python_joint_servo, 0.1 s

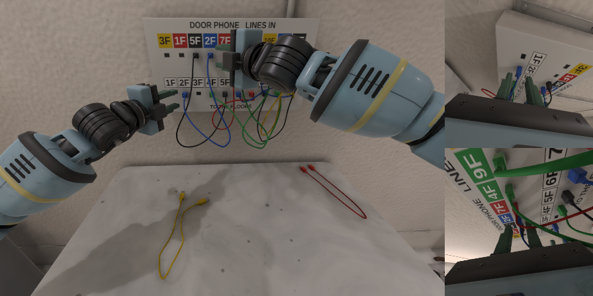R joints 135 18 -79 74 37 -28 -35, 758 25 1166, 83 56 0, 0 0 -100, 28. L joints 101 36 -48 95 -150 35 125, 747 157 1059, 90 -43 0, 0 0 100, 28. Torso joints 284. Base. Head 2 31. Camera 241 3 1208, 86 3 -51, 3 -100 0
right.servo_j([2.348, 0.311, -1.383, 1.293, 0.643, -0.492, -0.607])
right.gripper.move(0.028)
left.servo_j([1.760, 0.625, -0.829, 1.659, -2.616, 0.608, 2.187])
left.gripper.move(0.028)
torso.move(0.284)
base.move(0.000, 0.000, 0.000)
head.move(0.035, 0.540)

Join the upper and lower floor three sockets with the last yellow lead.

pass
